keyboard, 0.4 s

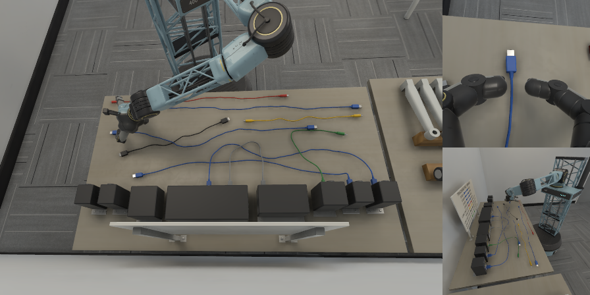R -495 922 483, -67 74 10, 4 -9 99, 20, tips 0 -23 158, 30 124 157, 0 21 160, -30 124 157. Base. Camera 976, -7 92 38, 100 7 0

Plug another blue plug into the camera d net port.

> a4 f6 w1 x1
